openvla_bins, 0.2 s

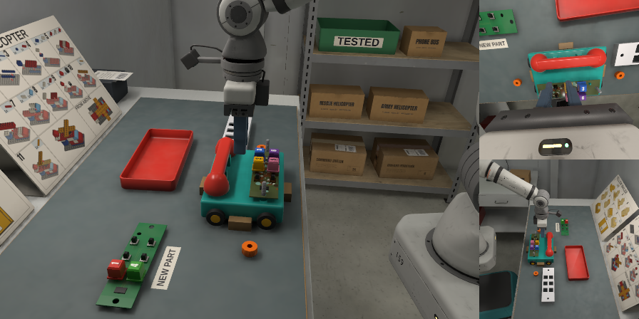R 2 -30 718, -2 87 49, 10 -48 87, 26. Camera 464, 2 -87 -49

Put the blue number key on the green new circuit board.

149 118 156 128 128 128 61
